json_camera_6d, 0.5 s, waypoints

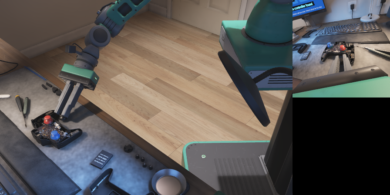R -252 42 918, -36 89 -28, -91 -26 34, 15. Camera 630, -1 -79 -61
{"arm": {"position": [-0.252, 0.042, 0.918], "rotation": [-0.229, -0.374, -0.899, -0.905, -0.258, 0.338], "gripper": 0.015}}

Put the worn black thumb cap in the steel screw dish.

{"arm": {"position": [-0.181, 0.032, 0.864], "rotation": [-0.225, -0.371, -0.901, -0.910, -0.251, 0.331], "gripper": 0.000}}
